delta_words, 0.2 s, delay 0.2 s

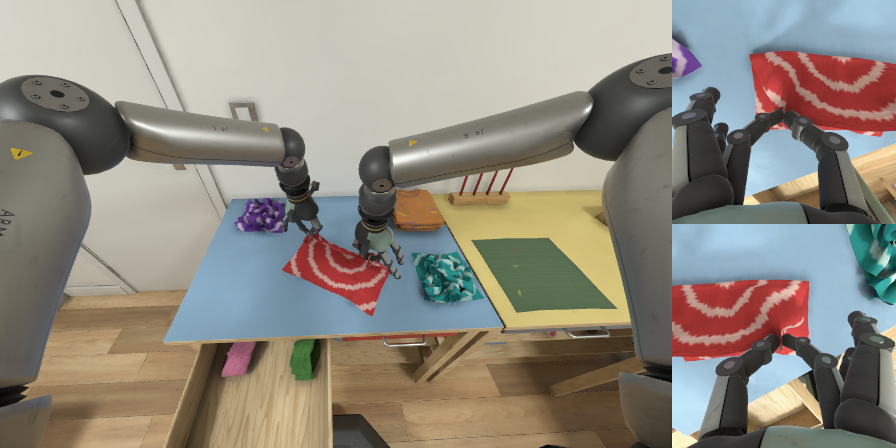R 99 497 392, 7 99 14, 88 0 -48, 0, tips 0 -14 146, 23 78 145, 0 4 148, -23 83 143. L -85 497 491, 8 99 12, 88 -1 -48, 0, tips 0 8 145, 23 -77 145, 0 -7 147, -23 -77 146. Base. Camera 1409, 0 69 72, 100 0 0

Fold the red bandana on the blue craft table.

R left 16 down 28 near 33 tipnear 1 tipleft 1t500524487i500499500m500466477r500505497 L left 21 down 29 near 32 tipnear 1 tipleft 1t500480489i500500500m500533479r500499499 B500500500
